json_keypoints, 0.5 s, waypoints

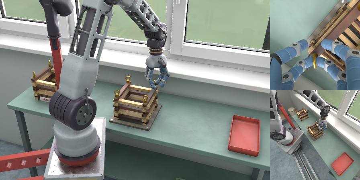R 650 328 876, 4 -9 -99, -95 -32 0, 23, tips 19 -20 146, 18 19 147, -18 7 145, -18 -9 146. Base. Camera 485 -894 1584, 5 86 -52, 100 -5 0
{"arm": {"points": [645.7, 339.4, 995.3, 670.3, 334.9, 876.0, 629.5, 321.4, 875.8], "thumb": [18.6, -19.6, 146.2], "index": [18.4, 19.4, 146.6], "middle": [-18.4, 7.3, 144.9], "ring": [-18.4, -8.8, 145.6]}, "base": [0.0, 0.0, 0.000]}

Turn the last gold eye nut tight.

{"arm": {"points": [632.8, 334.8, 993.8, 643.8, 316.9, 873.7, 617.3, 351.1, 874.0], "index": [18.4, 19.9, 146.6], "middle": [-18.4, -8.7, 136.0], "ring": [-18.4, 8.2, 136.6]}}
